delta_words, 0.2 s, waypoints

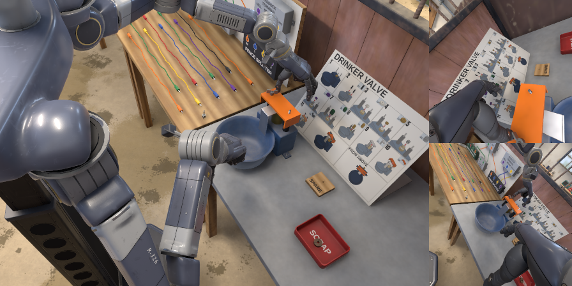R 14 745 532, 0 100 0, 52 0 85, 96, tips 16 -12 123, 24 105 124, 6 106 126, -10 40 66, -21 40 59. L 247 778 840, 0 100 0, -96 0 28, 83, tips 13 1 124, 24 -97 126, 6 -97 126, -10 -40 66, -21 -39 59. Base. Camera 978, 0 78 63, 100 1 0

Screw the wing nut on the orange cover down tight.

R right 0t500500501i500500500m500500500r500500499l500500499 L near 2 tipaway 0 close 1t504498501i500500500m500500500r500500500l500500499 B500500500
